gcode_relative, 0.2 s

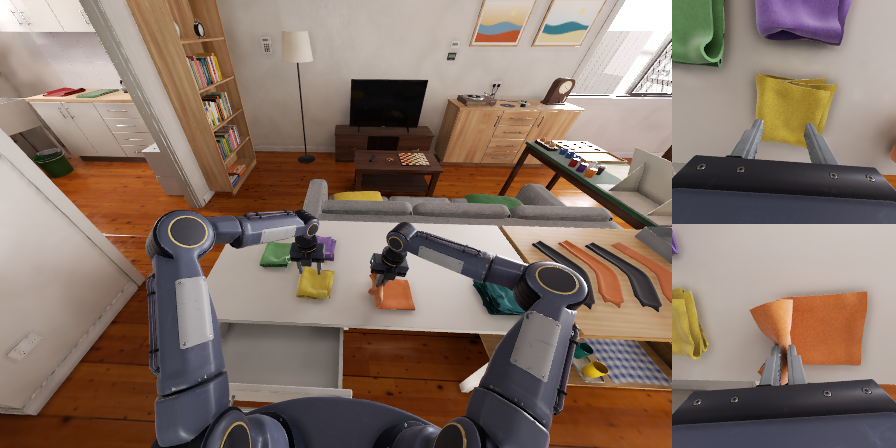R 513 -127 932, 0 14 -99, 0 -99 -14, 8. L 546 123 938, 0 0 -100, 0 -100 0, 54. Base. Camera 58 4 1597, 75 4 -66, 5 -100 0

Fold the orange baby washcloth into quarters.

T1 G91 G1 X-0.2 Y-13.2 Z-1.3 A1.9 B0.0 C-0.2 S4.8
